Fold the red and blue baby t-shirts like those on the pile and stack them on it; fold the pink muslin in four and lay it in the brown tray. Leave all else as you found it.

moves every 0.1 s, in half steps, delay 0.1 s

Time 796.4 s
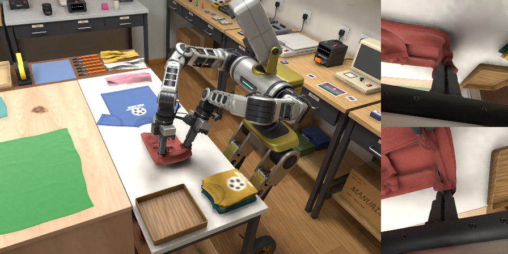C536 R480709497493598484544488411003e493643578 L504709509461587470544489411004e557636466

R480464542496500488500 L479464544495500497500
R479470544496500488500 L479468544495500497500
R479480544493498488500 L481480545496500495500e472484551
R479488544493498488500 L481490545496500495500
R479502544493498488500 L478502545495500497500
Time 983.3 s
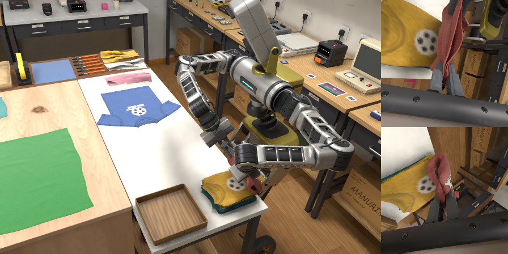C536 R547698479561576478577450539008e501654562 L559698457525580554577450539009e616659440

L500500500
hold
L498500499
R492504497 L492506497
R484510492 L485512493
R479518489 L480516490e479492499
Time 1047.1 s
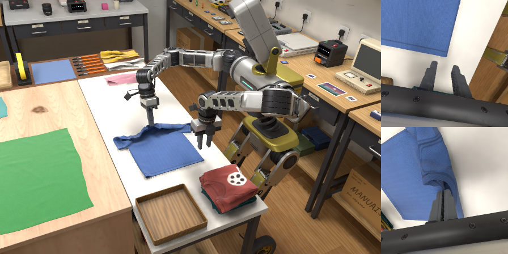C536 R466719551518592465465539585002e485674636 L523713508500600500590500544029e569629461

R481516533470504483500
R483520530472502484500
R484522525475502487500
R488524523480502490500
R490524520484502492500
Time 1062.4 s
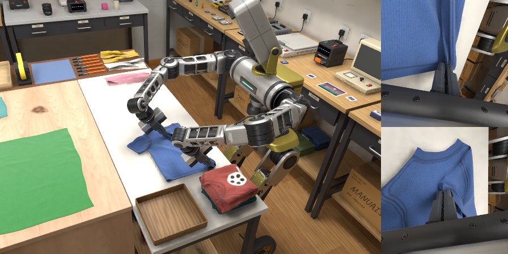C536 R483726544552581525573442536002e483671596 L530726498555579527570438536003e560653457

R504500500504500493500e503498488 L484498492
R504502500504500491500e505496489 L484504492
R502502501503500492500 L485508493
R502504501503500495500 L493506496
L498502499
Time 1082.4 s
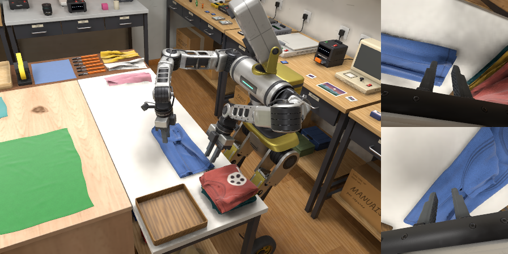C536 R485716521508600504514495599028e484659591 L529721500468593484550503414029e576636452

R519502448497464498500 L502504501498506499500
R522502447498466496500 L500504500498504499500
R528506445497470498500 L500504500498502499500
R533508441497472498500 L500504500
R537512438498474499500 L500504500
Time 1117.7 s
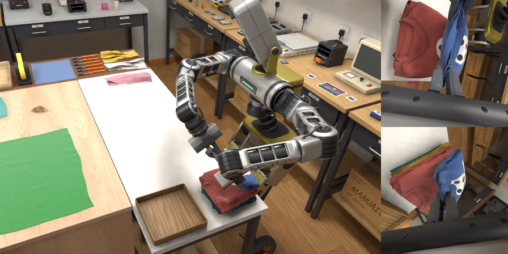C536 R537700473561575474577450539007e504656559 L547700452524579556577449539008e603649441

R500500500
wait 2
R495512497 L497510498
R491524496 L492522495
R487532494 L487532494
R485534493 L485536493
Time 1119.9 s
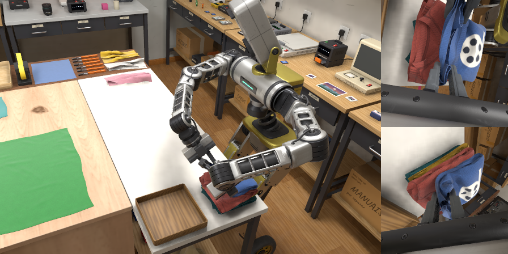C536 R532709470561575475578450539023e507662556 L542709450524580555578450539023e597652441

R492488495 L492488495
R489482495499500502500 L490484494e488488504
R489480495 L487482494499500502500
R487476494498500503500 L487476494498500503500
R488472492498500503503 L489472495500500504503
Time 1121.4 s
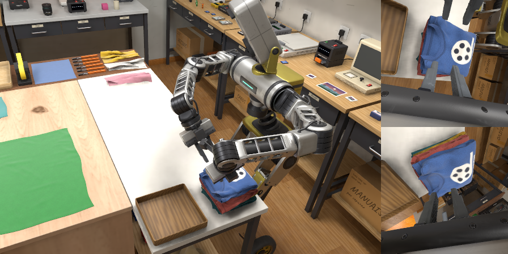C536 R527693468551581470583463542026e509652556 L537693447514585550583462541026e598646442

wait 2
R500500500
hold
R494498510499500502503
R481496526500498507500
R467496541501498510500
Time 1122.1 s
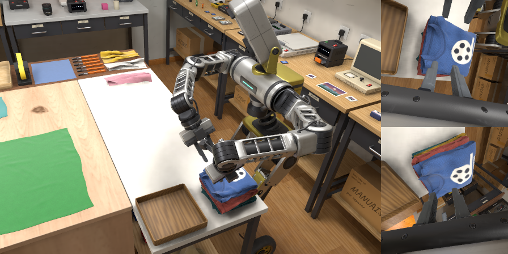C536 R525693470549582470584465542029e506650558 L537693447514585550583462541026e598646442

R463496547502496511500e467472543
R459494552501494513504
R457494556503494514500
R456494562503494514503
R453496565502494516500
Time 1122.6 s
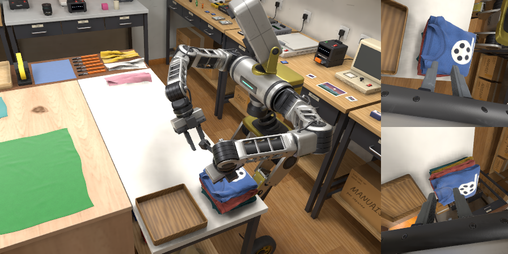C536 R516691483542587473585473545036e499644568 L537693447514585550583462541026e598646442

R451498569504494517504
R451498573504494517500
R452498578506496516504e481472564
R450500582507498514500e484472566
R449500584509500513505
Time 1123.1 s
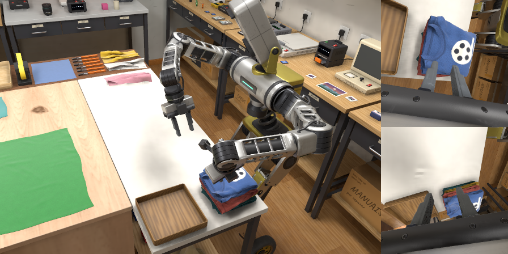C536 R503691503529593478586485548044e492638585 L537693447514585550583462541026e598646442

R448502588511500512500
R447504590511500512505
R446504591510502514500
R445504593510502514505
R446504596513500513500e503488569
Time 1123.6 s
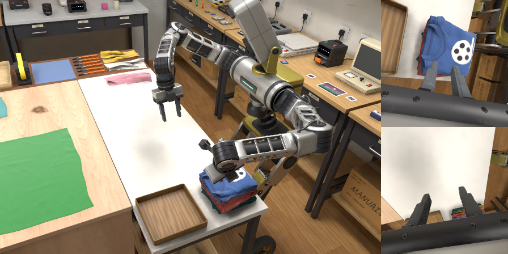C536 R487692530516598487588492546059e488633609 L537693447514585550583462541026e598646442

R446504596513500513505e506488568
R447504597510502514500e508494569
R446506599510502514505
R448508600512502515500
R448506600511500512504
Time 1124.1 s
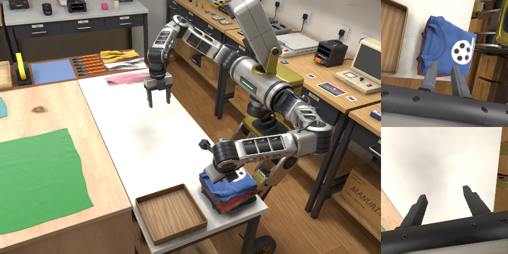C536 R472693557503600497590499544069e490633628 L537693447514585550583462541026e598646442

R450506601511500509500
R450508601510500506504e515514562
R452510600509500504500e517514559
R453510598509500504503e518518557
R454512597508502505500e517522551
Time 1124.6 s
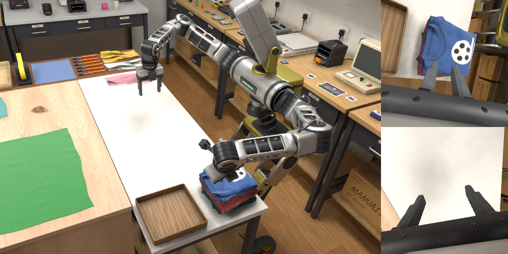C536 R460695582498600504590500544080e493636642 L537693447514585550583462541026e598646442

R456512595508500505504
R457512593508500503500e512538544
R459512593508500503503
R460514591508500503500
R463514588507500504503
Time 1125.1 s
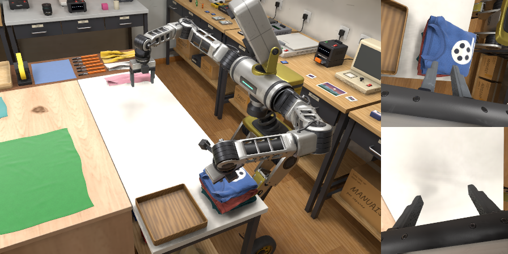C536 R449699607495599511590500544087e498645656 L537693447514585550583462541026e598646442

R464514586507500504500
R466514583508500503503
R467514577508500503500
R470514573507502504503
R471514572507500504500
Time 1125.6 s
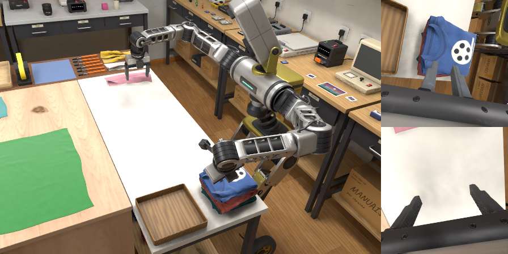C536 R439703632491598518590500544096e502652664 L537693447514585550583462541026e598646442

R474514566505500503500
R477512561505500503500
R479510558505500503504
R481510552505500503500
R485508538
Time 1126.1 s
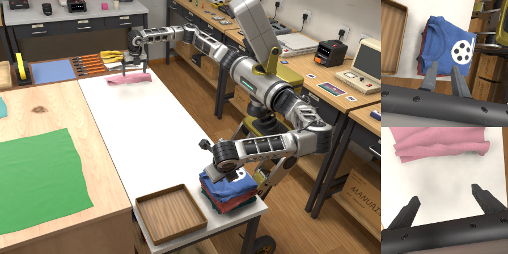C536 R433706647489597522590500544100e504654666 L537693447514585550583462541026e598646442

hold
hold
hold
hold
R482502503501500503488
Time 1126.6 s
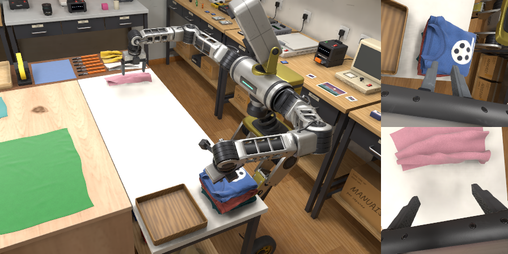C536 R432706651489597522590500544100e505655666 L537693447514585550583462541026e598646442

R465508506501498506471
R455514507500498507500e483504482
R450518508498498511480
R446522510498496511500
R443524511500496512478
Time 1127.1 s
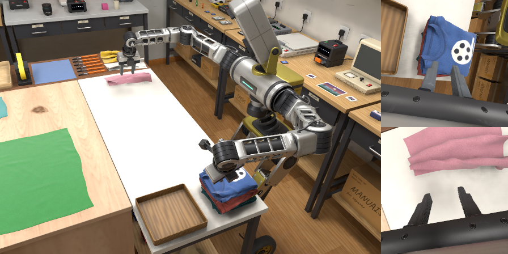C536 R421710653482596522589506546051e501655662 L537693447514585550583462541026e598646442

R445530512499496513500
R444534514499496513486
R445536515497496512500
R451538514498496511494
R455540514499498509500
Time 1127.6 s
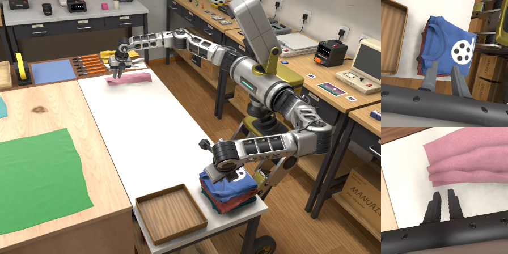C536 R406719656471594519586516549007e494658655 L537693447514585550583462541026e598646442

R461540513500498507500
R476538508500498507500
R490532505
R496518502
R498506499499500502503
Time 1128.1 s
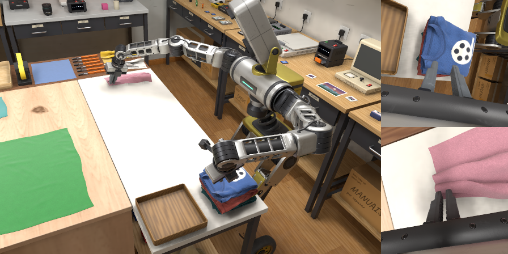C536 R399729659466592519584521550007e489665647 L537693447514585550583462541026e598646442

R500500500499500502497
R502498501500500500497
hold
hold
R500500500500500500497
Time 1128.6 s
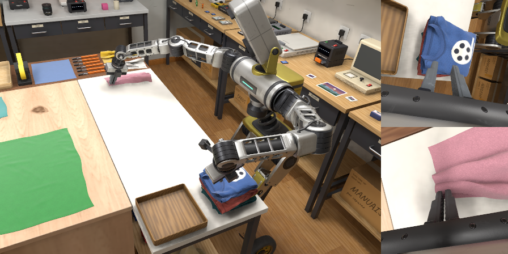C536 R399728658466592519584521550005e489665648 L537693447514585550583462541026e598646442

hold
R500500500500500500507
R500498500
R506490499501502498500
R510480495502504497504
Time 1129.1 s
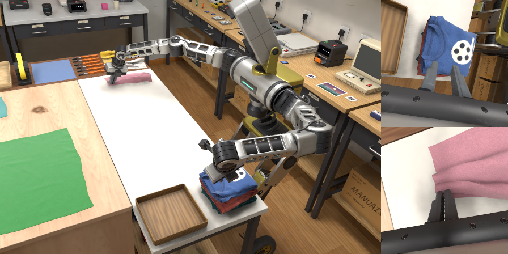C536 R400727658466592519584521549004e489664648 L537693447514585550583462541026e598646442

R516474494502504497500
R519474496500506496519
R525476502502510494500
R529478507505514492529
R535480513506516490500
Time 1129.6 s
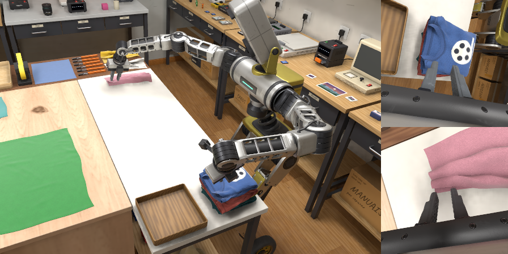C536 R406721658473593524589515543054e492660652 L537693447514585550583462541026e598646442

R540482516505518489528
R543486518506518487500
R544492521508518488515
R543502525504516491500
R540510530503514492513
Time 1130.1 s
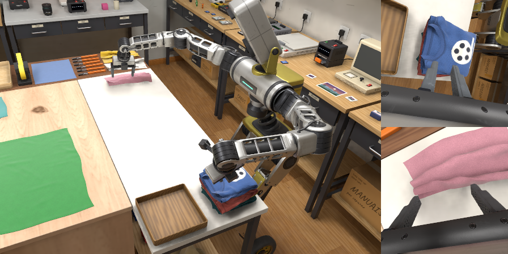C536 R416718663486594532595505530097e494658655 L537693447514585550583462541026e598646442

R531518529502512494500
R519520522502510494500
R510526514
R505530508
R501530506
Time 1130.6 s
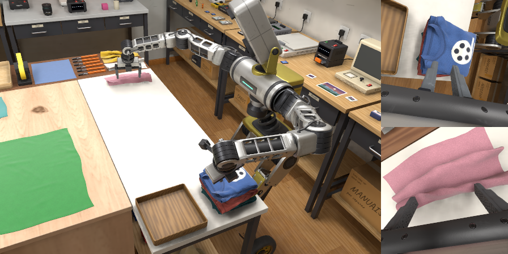C536 R422723668493594534598500522110e497660658 L537693447514585550583462541026e598646442

R501528503
R500518500
hold
hold
hold
R499502502
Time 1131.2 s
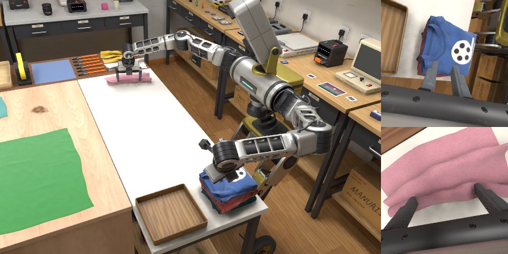C536 R422728669493594534598500522110e496661658 L537693447514585550583462541026e598646442

R499504502
hold
R498502499
R500502500
R500502500
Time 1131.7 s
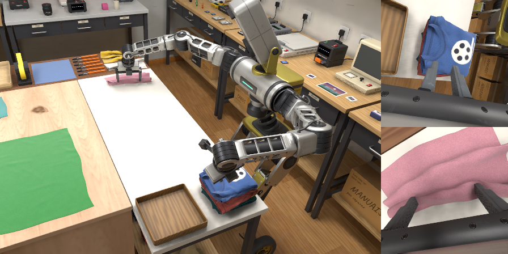C536 R422729669493594534598500522110e496662658 L537693447514585550583462541026e598646442

hold
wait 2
R501502498
R502504489
R506506480500498500500
R508506472500496500500
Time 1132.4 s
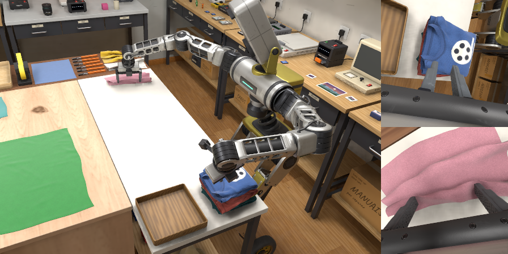C536 R422730668493594534598500522110e496662658 L537693447514585550583462541026e598646442

R510508466500494500500
R510512462500494500500
R513516458498494499500
R515520455497492498500
R514522452497492498500
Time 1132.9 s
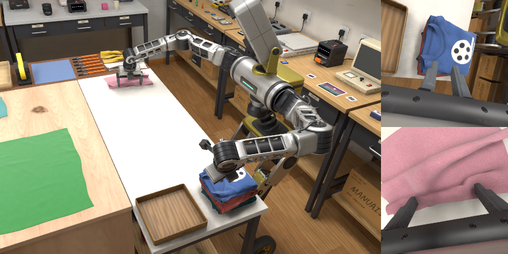C536 R425730658490594534596500527110e497661659 L538693447514585550583462541026e598646442

R515522450497492498500
R517524447497490498500
R520526446497490498500
R522526447497490498500
R522528447495492497500
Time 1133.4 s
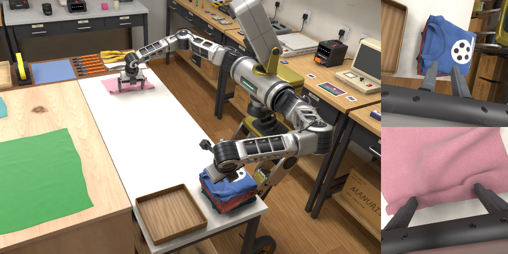C536 R429730644487594532593500536110e497661659 L538693447513585550583463541026e598646442

R523528446495494497500
R523528446495494497500
R522528450495496497500
R523528453495496497500
R522526455495496497500
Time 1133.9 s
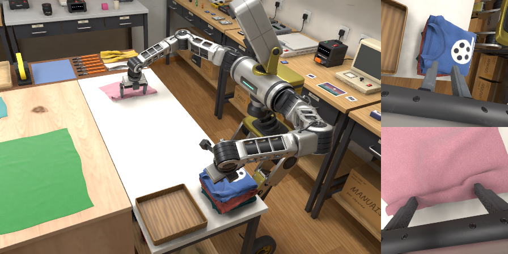C536 R434730629486595530591500542110e495660657 L538693447513585550583463541026e598646442

R521526459495496497500
R519524463
R517524466495498497500
R516522472
R511522483497498498500
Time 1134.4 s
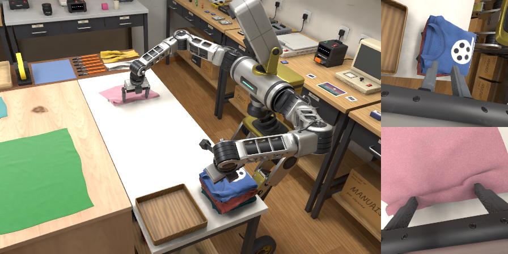C536 R438730620486595527590500544110e494660655 L538693447513585550583463541026e598646442

hold
hold
hold
R505518492
R511512479497502498500
R514510466
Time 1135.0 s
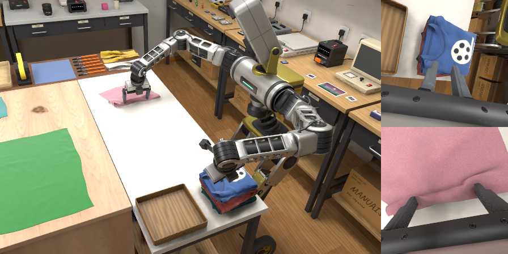C536 R439730617487596527590500544110e493660654 L538693447514585550583462541026e598646442

R515512462497504498500
R514514459
R516516456498504499500
R519518453498504499500
R520518451497506498500
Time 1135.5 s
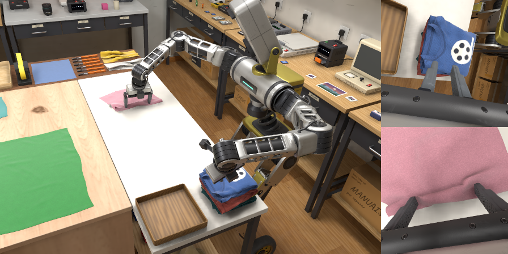C536 R443730606488596526591500541110e490659648 L538693447514585550583463541026e598646442

R520520446497506498500
R521522445497506498500
R523522441497506498500
R523522439497506498500
R525524435497506498500
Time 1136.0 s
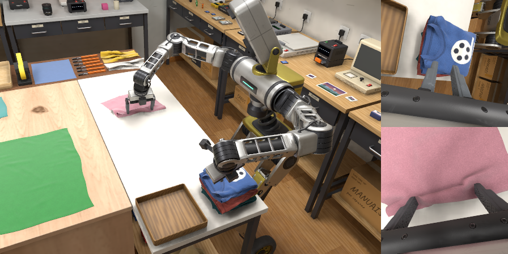C536 R448730591490596525593500536110e486659639 L538693447514585550583463541026e598646442

R528524435497508498500
R529524433497508498500
R529524433497508498500
R530524431497506498500
R531524430497504498500
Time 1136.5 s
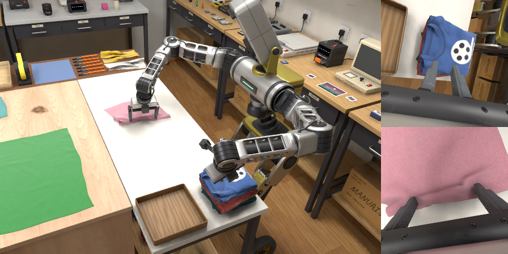C536 R455730573492597524595500530110e482659626 L538693447514585550583463541026e598646442

R531524430498504499500
R531524430498504499500
R532524428497504498500
R534524429
R534524429497502498500
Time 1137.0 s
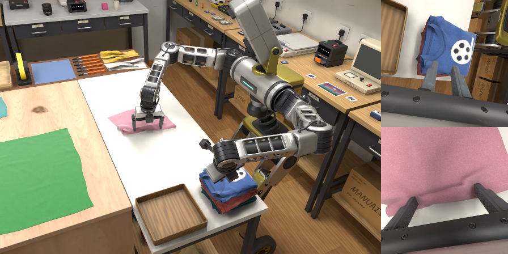C536 R461730557493597523596500527110e481660614 L538693447514585550583463541026e598646442

R534524429497504498500
R533524431
R533524431498502499500
R534524432497502498500
R533524433497504498500
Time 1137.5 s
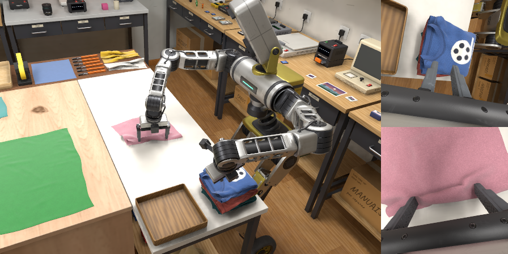C536 R469730538494597522597500525110e482662598 L538693447514585550583463541026e598646442

R532522435
R534522436
R533522438 L498502499
R531522441
R530520443
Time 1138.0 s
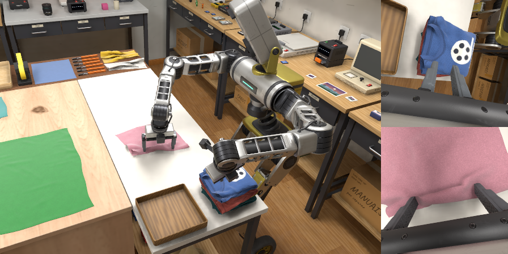C536 R478730520495598521597500523110e488664579 L538693447514585550583463541026e598646442

R528520445
R529520447497500498500
R527520451
R525520454
R524518456
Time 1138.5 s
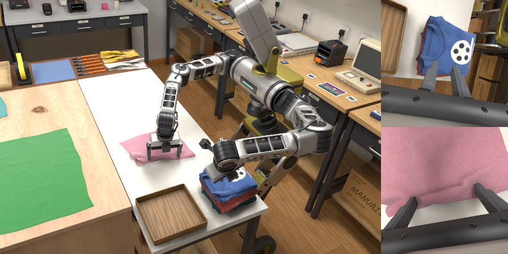C536 R484730507495598520597500523110e496666567 L538693447514585550583463541026e598646442

R521518459
R521518464
R517516473
R510516485
hold
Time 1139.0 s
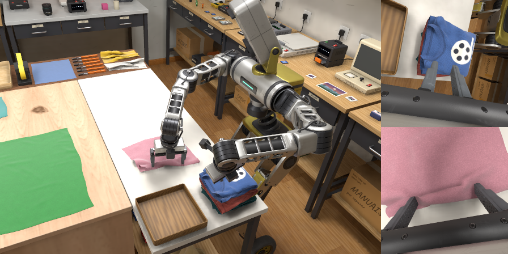C536 R488730500495598520597500523110e503667560 L538693447514585550583463541026e598646442

hold
R503504499497500498500 L492500509498494503500
R501492498496500500497 L486500522497486505500e519492500
R500478500494502501500 L483498530496482507500
R498468499492502502500 L484498532495480508503
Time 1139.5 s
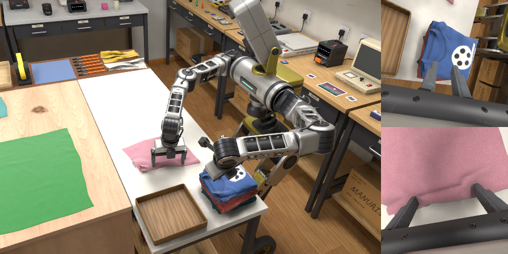C536 R488728499495598517598501522107e501665561 L535693451507587549580466549026e601645442

R498470499492504502500 L483500534494476510500
R496474500492508502494 L483500534494474510500
R494478498492514502500 L485500535495472508500
R491480499489520502494 L485502535493470507500
R491484496488524504500 L485504535491470506500
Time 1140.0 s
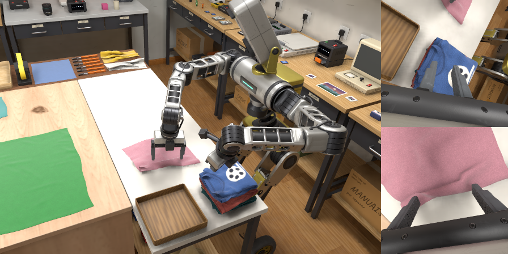C536 R487721499494599510599505514095e498662565 L531693460490589544570475567029e608645442

R484484495490526505493 L485504535492468505500
R481484493490526505500 L485506535492466505500
R478486493488526504493 L486508536491464506500
R477488495488526504500 L488508537490464508500
R475490494487526506492 L488508537491464506500
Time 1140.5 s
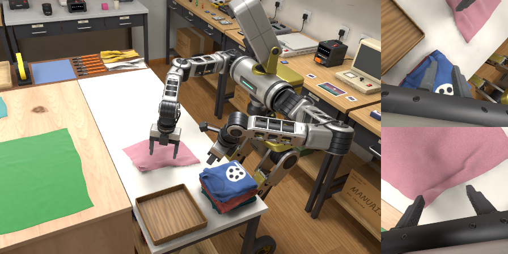C536 R481717498491600500599509486081e495659569 L527694471471592528543486589029e614645443

R477492492487528506500 L488510537491464506500
R477494492488528504493 L487512539491464506500
R477496492486528503500 L486512541491462506500e479484503
R477496492486530503492 L486514541492462505500e465486503
R478498493488530500500 L486516541493464503500e452476507
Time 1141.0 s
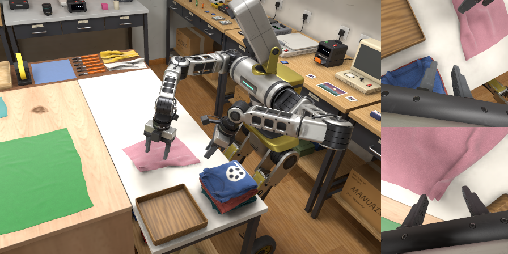C536 R476715496486599491592510462058e493658571 L524697480461591510514495599029e611642443

R479500491488530497493 L484518540493464500500e439464513
R481500493488530497500 L485522538494464498500e429460521
R481500493487530499493 L487524539494464498500
R482500491487528499500 L488526537494466501500
R484500492488526497495 L488528537494468501500
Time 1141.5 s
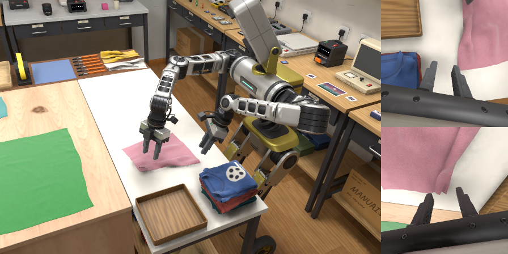C536 R470715494484597484577502437044e492659573 L520703491461591490481502598029e594633448

R483500494489526498500 L487528535494470501500
R483500494489524498495 L488526533494472501500
R485500493492522497500 L489524531494474501500
R487500494492520497496 L491524530496476500500
R490500494491518499500 L491522525497478501500
